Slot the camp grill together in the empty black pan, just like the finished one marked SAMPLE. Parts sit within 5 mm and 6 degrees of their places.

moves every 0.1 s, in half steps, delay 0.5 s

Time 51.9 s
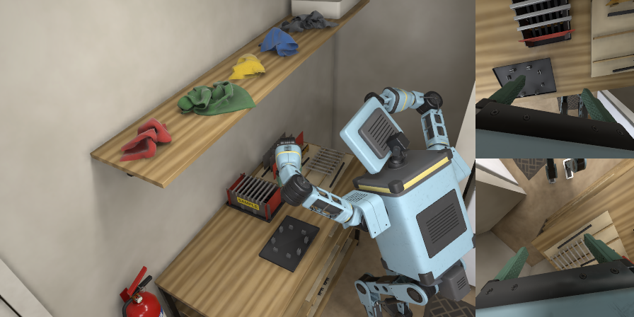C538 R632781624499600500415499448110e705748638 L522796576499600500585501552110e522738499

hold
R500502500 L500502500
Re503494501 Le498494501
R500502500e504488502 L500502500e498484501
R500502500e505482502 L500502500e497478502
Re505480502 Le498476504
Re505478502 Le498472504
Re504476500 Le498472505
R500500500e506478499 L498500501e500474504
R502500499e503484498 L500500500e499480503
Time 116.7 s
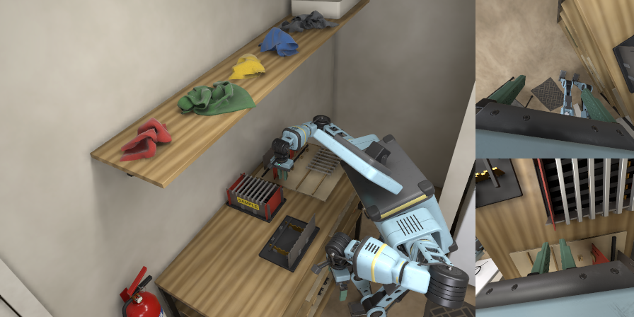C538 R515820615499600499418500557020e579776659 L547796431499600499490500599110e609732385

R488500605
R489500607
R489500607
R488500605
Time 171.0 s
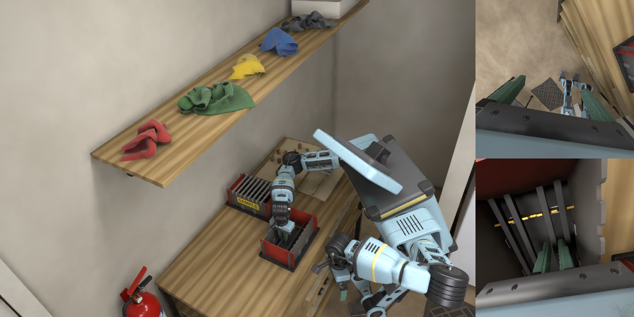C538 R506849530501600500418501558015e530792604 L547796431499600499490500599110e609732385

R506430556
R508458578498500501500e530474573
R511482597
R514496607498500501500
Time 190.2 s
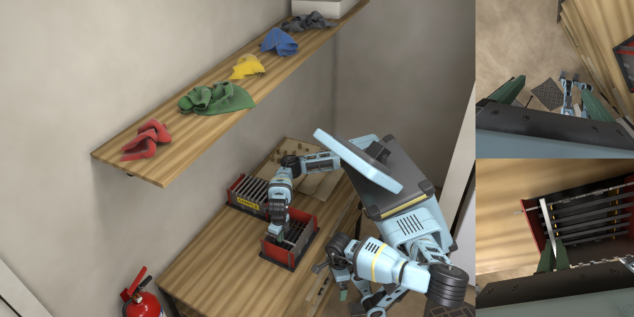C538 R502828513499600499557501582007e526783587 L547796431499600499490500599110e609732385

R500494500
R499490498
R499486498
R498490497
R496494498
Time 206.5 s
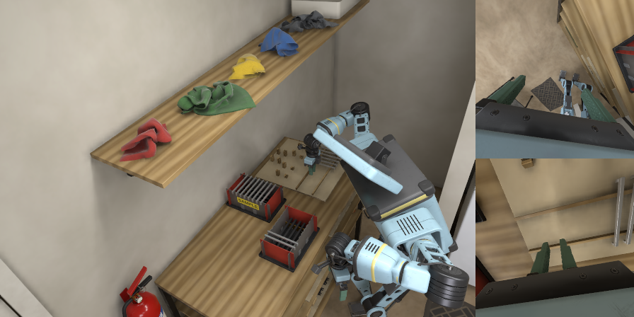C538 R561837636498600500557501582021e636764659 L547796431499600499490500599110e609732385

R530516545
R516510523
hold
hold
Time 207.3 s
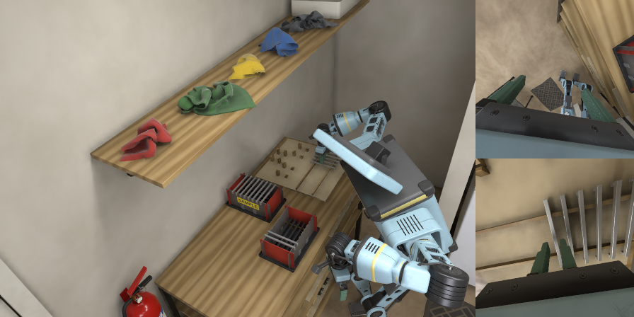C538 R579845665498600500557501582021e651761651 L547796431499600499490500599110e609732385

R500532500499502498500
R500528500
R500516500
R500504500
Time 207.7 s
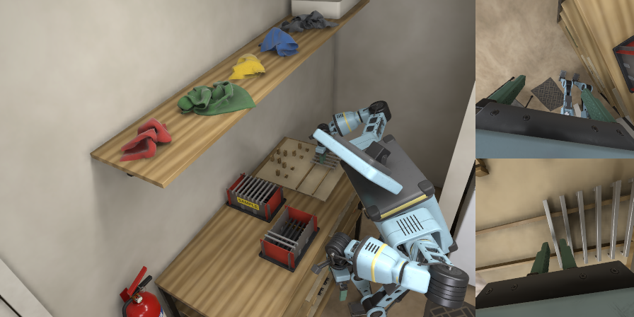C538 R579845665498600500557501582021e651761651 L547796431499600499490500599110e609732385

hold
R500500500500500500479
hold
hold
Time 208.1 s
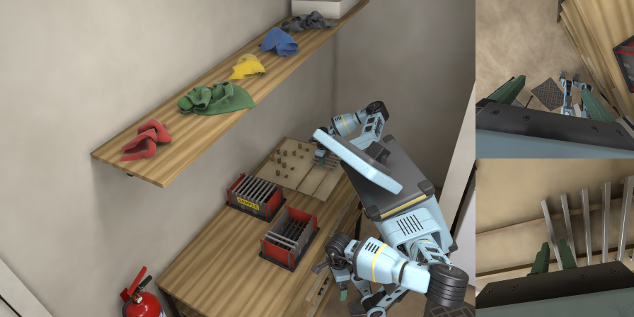C538 R579851665499600500558501581021e648763653 L547796431499600499490500599110e609732385

hold
hold
hold
hold
hold
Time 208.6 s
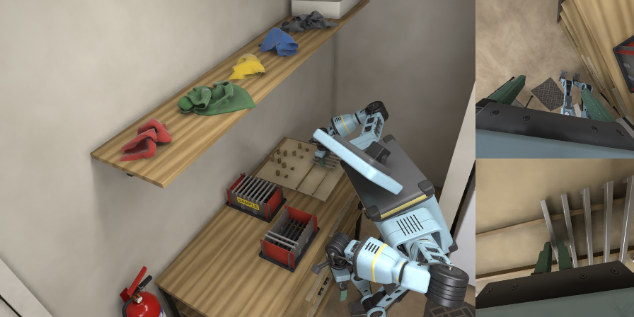C538 R579852665499600500558501581007e648763653 L547796431499600499490500599110e609732385

R499474498e510500494
R497450495e517494490
R486448476e509490495
R470454455e493492504
R455462433e471498514
R447468418e455504523
R443470408e445510529
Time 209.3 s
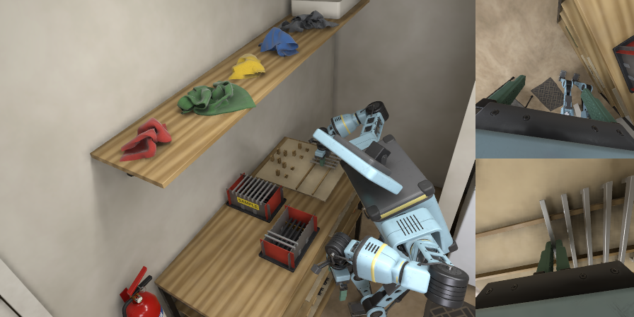C538 R578850665499600500558501581007e649763653 L547796431499600499490501599110e609732385

R443472408500500500500e434514530
R443472408e421518531
R445470407e411526530
R447470406
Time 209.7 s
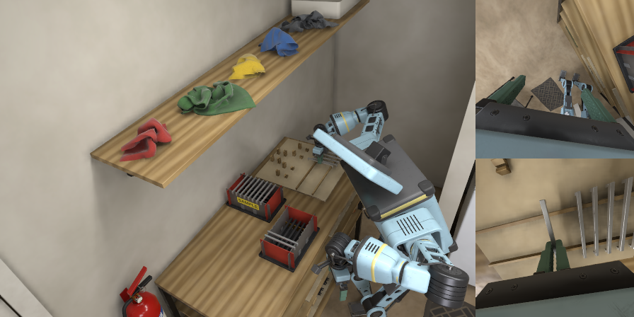C538 R571839653499600500558501581007e644762655 L547796431499600499490501599110e609732385

R447472406
R447470406
R449470405
R450474404
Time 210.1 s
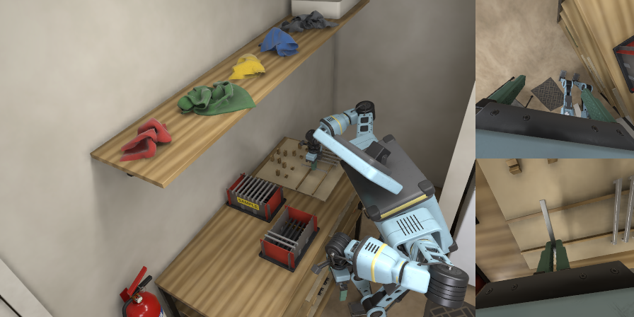C538 R558832632499600500558500581007e627766662 L547795431499600499490501599110e609731385

R449478402
R448486401
R450494400e370524445
R451498397
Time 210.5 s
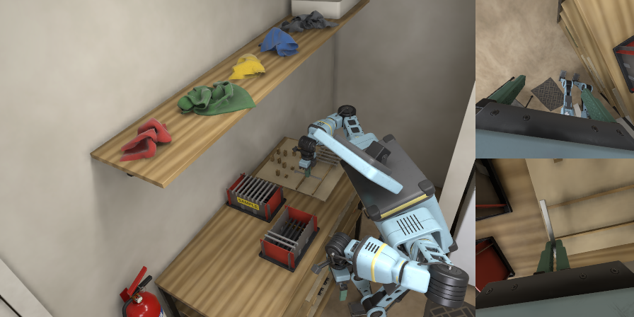C538 R548826614499600500558501581007e608770664 L547796431499600499490501599110e608731385

R454498398499498503500
R454498398
R454498398
R458498397e420502407
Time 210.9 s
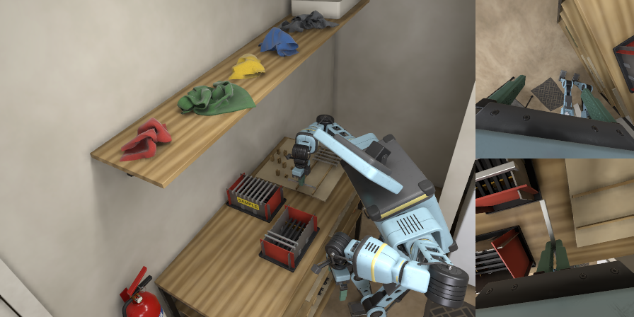C538 R536821589499600500558501581007e570779655 L547796431499600499490501599110e608731385

R457500396e429498407
R457500396498500501500e440496405
R460502396e449480409
R461504398e457476407
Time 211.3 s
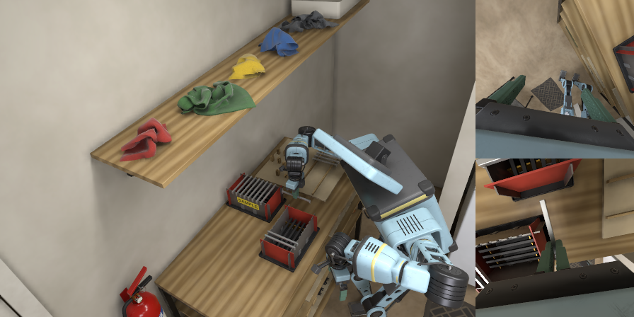C538 R525820567499600500557501582007e547783637 L547796431499600499490501599110e609732385

R464512403e467492409
R472514422
R482516448
R491510475
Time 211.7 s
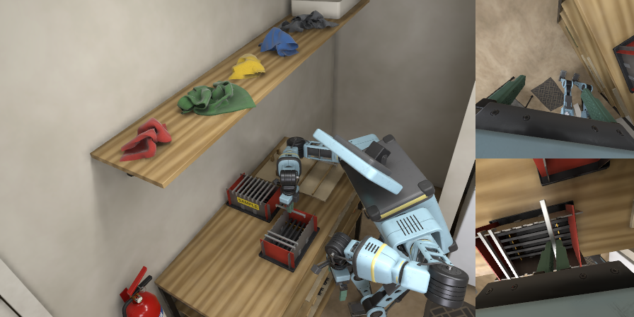C538 R517821547499600500558501582007e535782621 L547796431499600499490501599110e608732385

hold
R498500501
hold
R500502500
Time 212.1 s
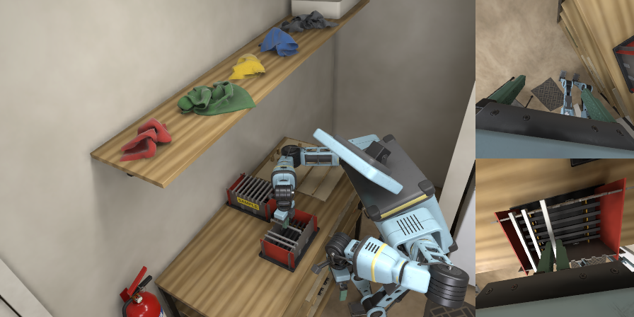C538 R509823525499600500558501582007e527780599 L546796431499600499490501599110e608731385

R503510501497498499500
R503518501
R501522502
R500520500
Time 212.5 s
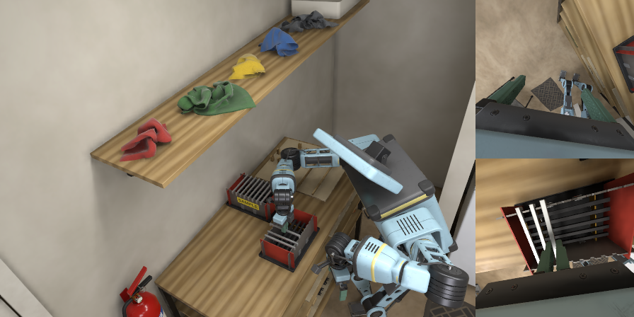C538 R508824523499600499557502582007e527780598 L547796431499600499490501599110e609731385

R500520500
R500518500
R500510500
hold
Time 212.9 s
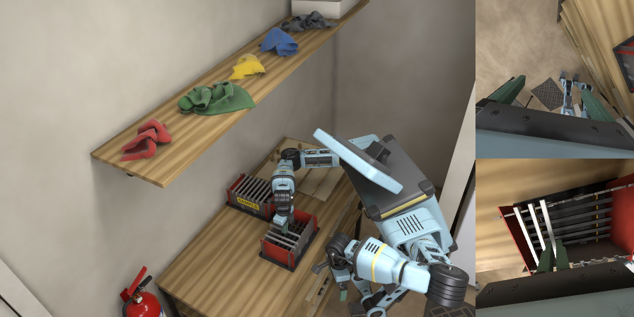C538 R508826523499600498557502582007e527782599 L547796431499600499490500599110e609731385

hold
R501502502500500500510
hold
hold
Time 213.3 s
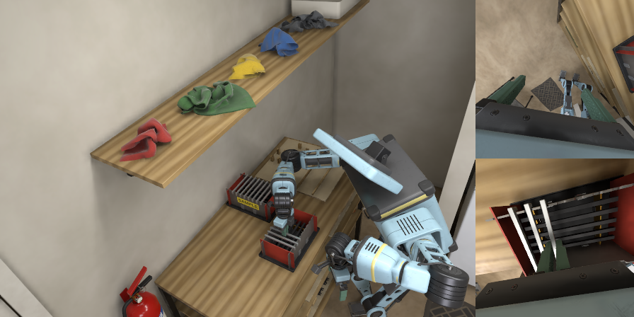C538 R508830523499600498557503582007e528784599 L547796431499600499490500599110e609731385

hold
R499486498
R497462499
R502448508500500500504
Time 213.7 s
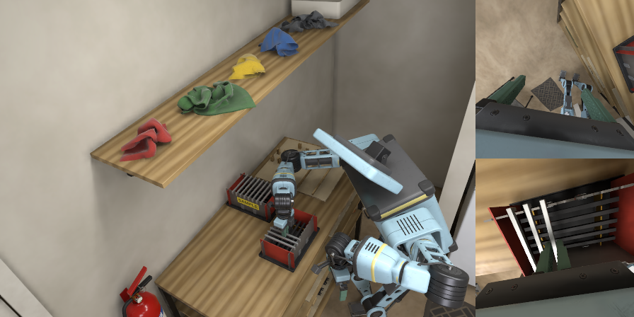C538 R508831523499600498557502582016e528784599 L547796431499600499490500599110e609731385

R508454523
R516468548
R525488578
R535502598
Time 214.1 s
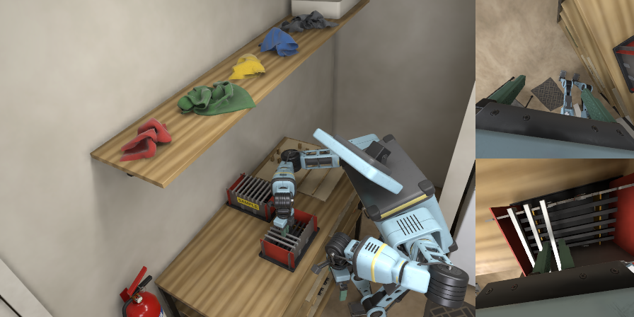C538 R508827523499600498557503582017e527782599 L547796431499600499490500599110e608731385

R538506605
R541506605
R540504604
R542504603e570492591
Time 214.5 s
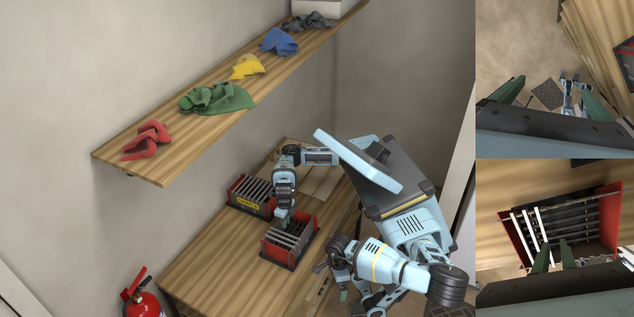C538 R511820531498600498557503582021e528779604 L547796431499600500490500599110e609731385

R544506602
R544508602502500499500
R545510601
R544516599
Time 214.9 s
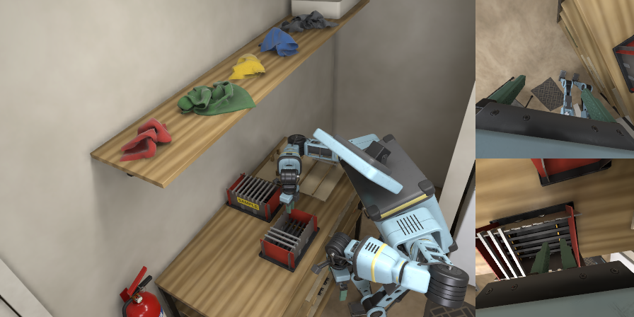C538 R520821557498600497557503582021e542781631 L547796431499600500490500599110e609732385

R546518598
R548520597502500499500
R549520599
R548520597
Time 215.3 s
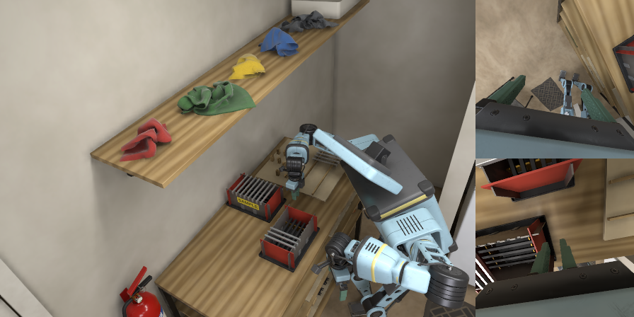C538 R529823576498600498557503582021e557779646 L547796431499600500490500599110e609732385

R550522596
R551522595e626472504
R554520596
R553520594
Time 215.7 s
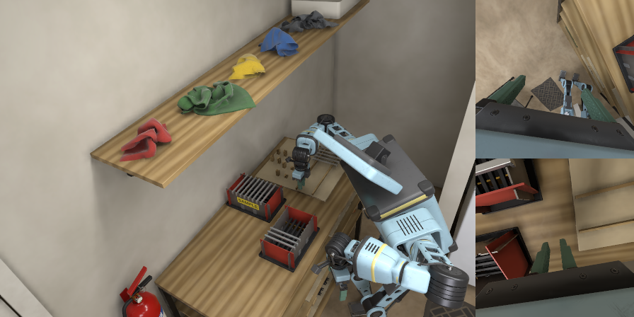C538 R539827598498600499557502582021e583777660 L547796431499600500490500599110e609732385

R553520594502500499500
R556520595e590480472
R557520592e582486470
R557520592e570488470
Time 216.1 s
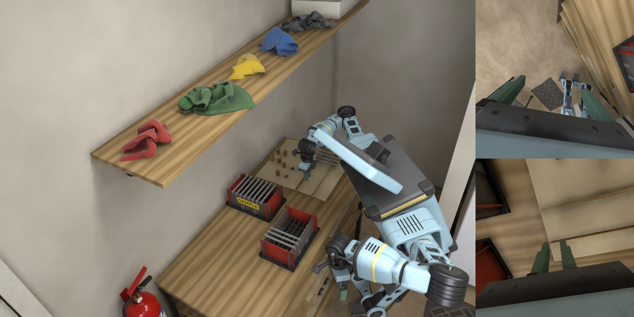C538 R552833622498600499557502582021e619769664 L547795431499600500490500599110e609731385

R558520591502500499500e559488471
R558522591e550492474
R559522588e540496477
R551520574e527498483
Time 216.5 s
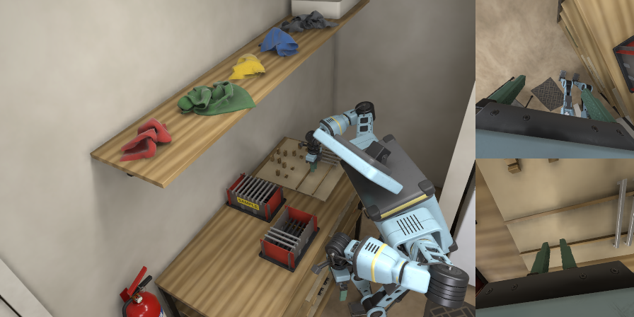C538 R563837641499600499557501582021e635765659 L547796431499600499490500599110e609732385

R538518555e515502489
R523514533
hold
hold
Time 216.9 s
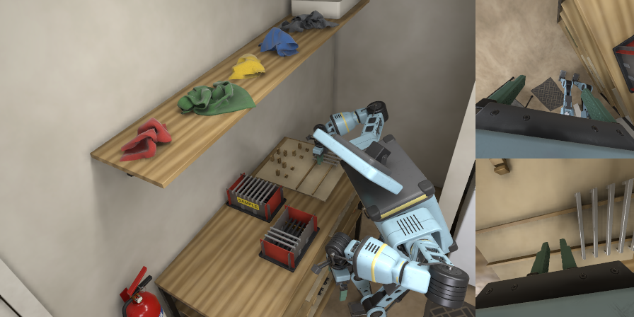C538 R576842661499600500557501582021e649762653 L547795431499600500490500599110e609732385

hold
hold
R499514498500502500500
R499530498
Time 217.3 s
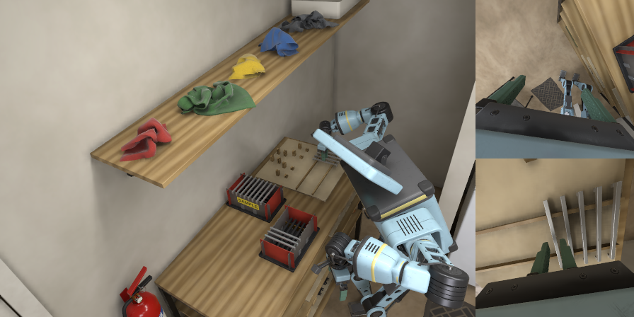C538 R583845671499600500557501582021e653762650 L547796431499600499490500599110e609732385

R499532498500502500500
R500526500
R500516500
hold
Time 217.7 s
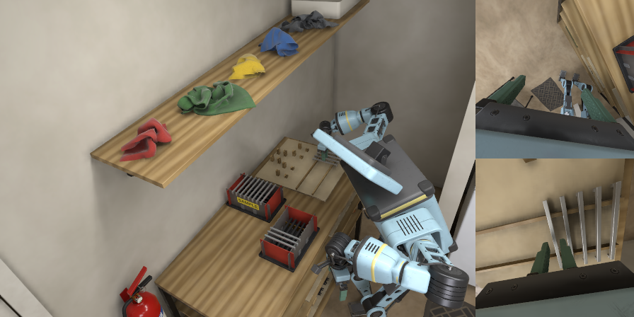C538 R583846671499600500558500582021e653763650 L547796431499600499490500599110e609732385

hold
R500500500500500500479
hold
hold
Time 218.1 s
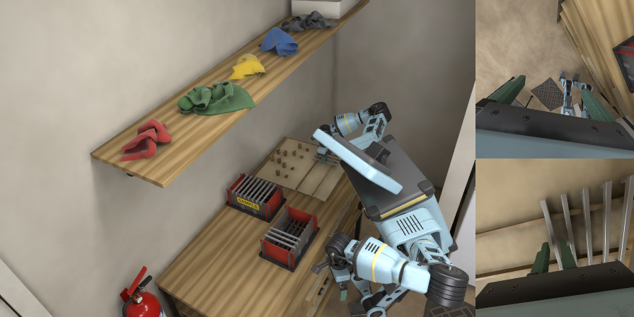C538 R583852671499600500558500581021e651764651 L547796431499600499490500599110e609732385

hold
hold
hold
R500476500e512500493
R498454497
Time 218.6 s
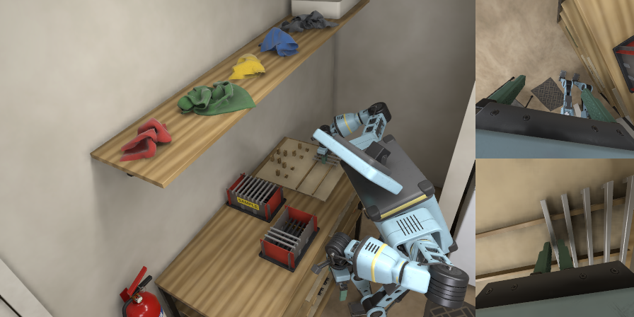C538 R583852671499600500558500581007e651764652 L547796431499600499490500599110e609732385

R487448482
R475454464
R458464441
R448472424e471502518
R444474417e463510523
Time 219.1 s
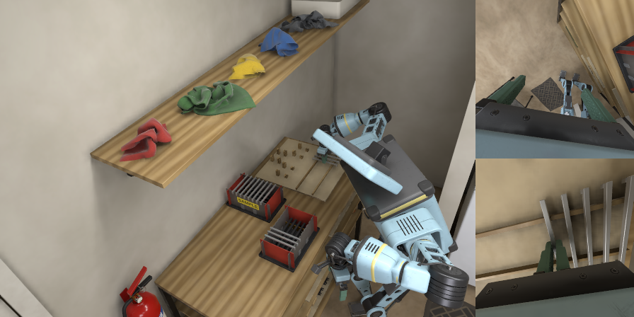C538 R583849671499600500558501581007e653763651 L547796431499600499490501599110e609732385

R445474414e453510527
R446476413e442510528
R446474413e433512528
R445474411e425516531
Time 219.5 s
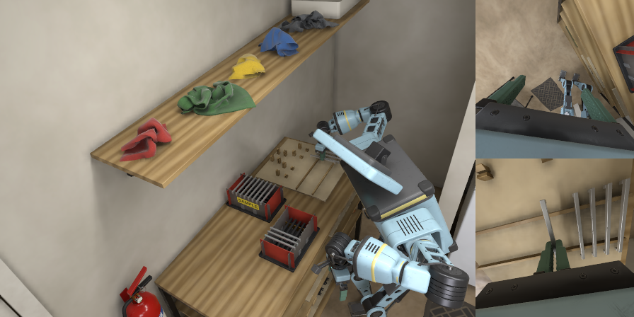C538 R578840663499600500558500581007e651761651 L547796431499600499490501599110e609732385

R448474412e415522528
R450476411
R450476411
R450474411
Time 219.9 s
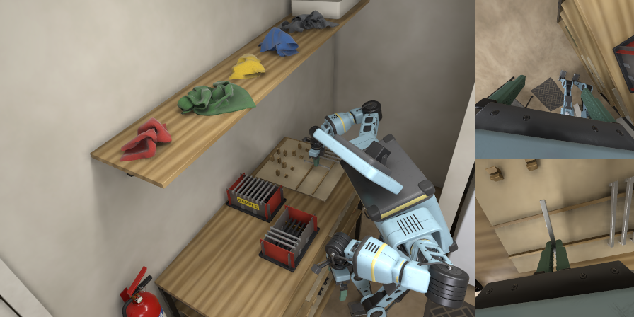C538 R564834642499600500558500581007e637764659 L547796431499600499490501599110e608732385

R452476410
R452478407498500501500
R452480407
R454486407e371526463
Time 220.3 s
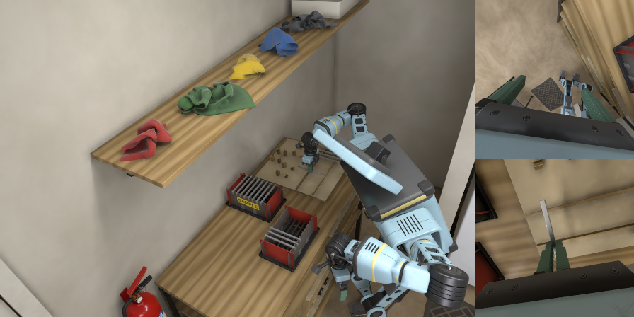C538 R552828622499600500558501581007e615769664 L547796431499600499490501599110e609732385

R456494406e376520451
R456498406
R457498403498498501500
R458498402
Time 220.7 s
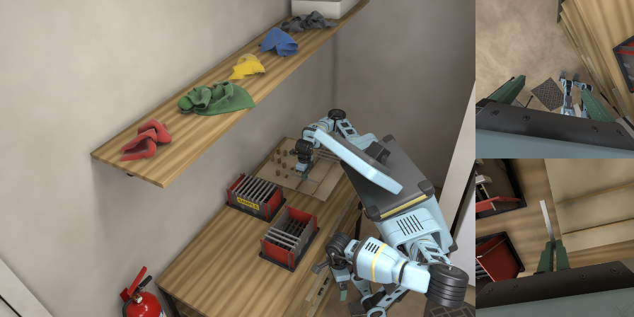C538 R542822602499600499558501581007e587776661 L547796431499600499490501599110e609732385

R459498404
R461498403
R462498400e427500411
R462498400
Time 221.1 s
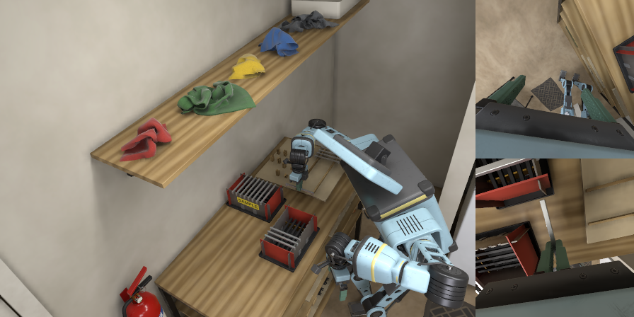C538 R533821583499600499558501581007e566779653 L547796431499600499490501599110e608732385

R463500402
R466508404
R469512409
R477516430
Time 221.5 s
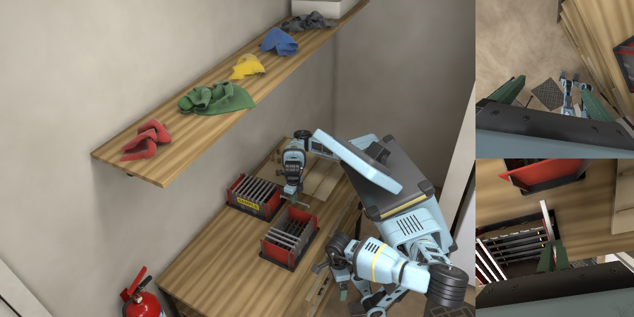C538 R524820562499600499558501582007e545783635 L547796431499600499490501599110e609732385

R485516453
R492510477
R497502495498500501500
hold
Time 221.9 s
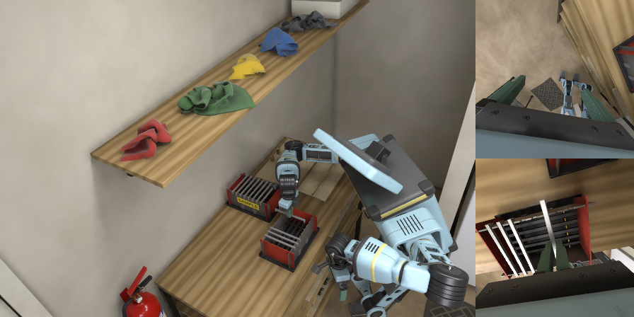C538 R516821540499600499558501582007e532783614 L547796431499600499490501599110e608731385

hold
R500510500
R502520499500498500500
R502522499
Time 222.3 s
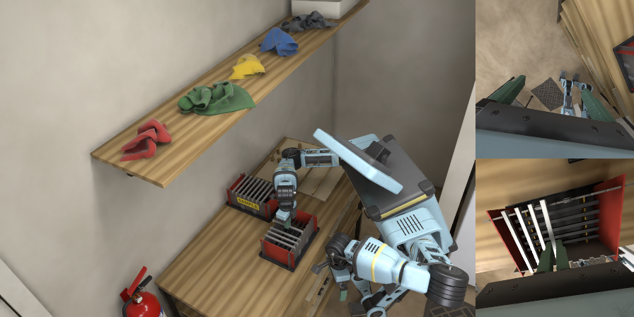C538 R512824528499600499558502582007e529784604 L547796431499600499490501599110e609731385

R500520500
R500520500
R500518500
R500510500
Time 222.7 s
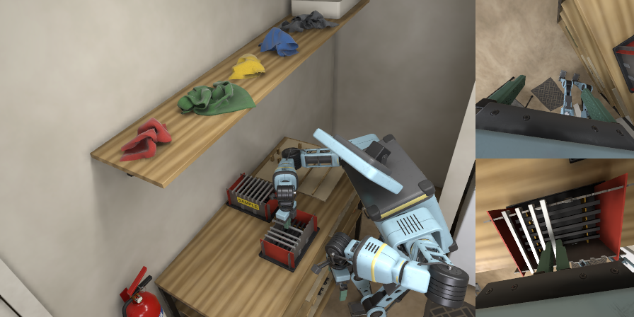C538 R512825528499600498558502582007e529785604 L547796431499600499490500599110e609731385

hold
hold
R500502500500500500510
hold
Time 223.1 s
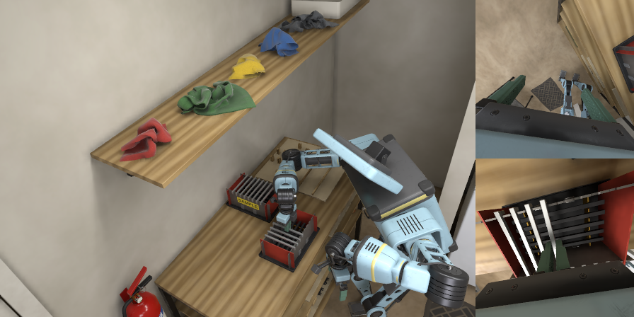C538 R512830528499600498557502582007e529787604 L547796431499600499490500599110e609731385

hold
hold
R500486500
R500462500
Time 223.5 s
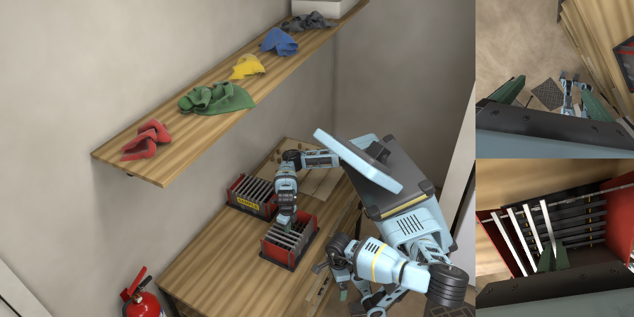C538 R512831528499600498557502582007e529788604 L547796431499600499490500599110e609731385

R503448510500500500504
R508454526e502464524
R515470551e513458552
R525488580e529474580
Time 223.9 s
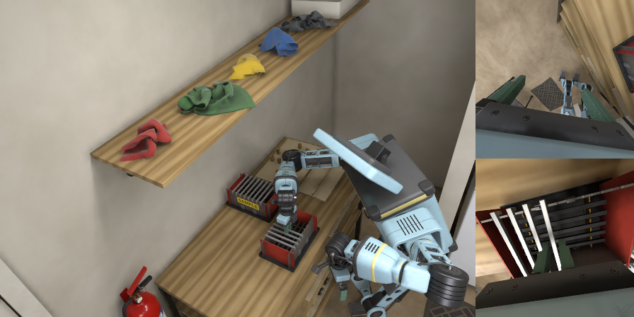C538 R512831528499600498557502582017e529788604 L547796431499600499490500599110e608731385

R532500597e543492593
R536508604
R537506606
R539506606501500497500
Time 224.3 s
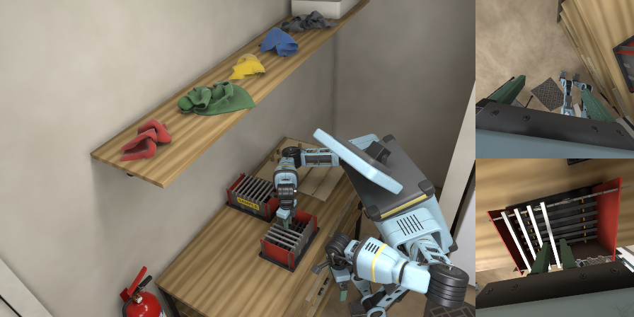C538 R513822531498600498557502582021e529782606 L547796431499600499490500599110e609732385

R540504604
R542506603502500499500
R544512602
R545516601
